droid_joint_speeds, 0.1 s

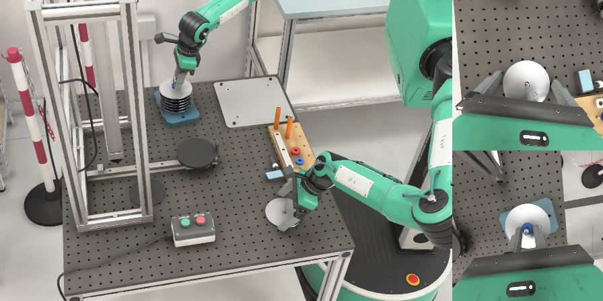R joints 80 20 -89 67 -107 72 37, 768 -94 103, 25 6 -97, 22 -98 0, 25. L joints 80 74 -120 131 25 -53 -100, 452 337 19, 50 -3 -87, -6 -100 0, 110. Torso joints 641. Base. Camera 651 1314 1231, -2 -70 -71, -100 -1 4

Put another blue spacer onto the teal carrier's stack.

[-0.02, -0.02, -0.01, -0.03, -0.01, 0.00, 0.04, 0.83, 0.00, 0.00, 0.00, 0.00, 0.00, 0.00, 0.00, 0.00, 0.000, 0.000, 0.000, 0.00]
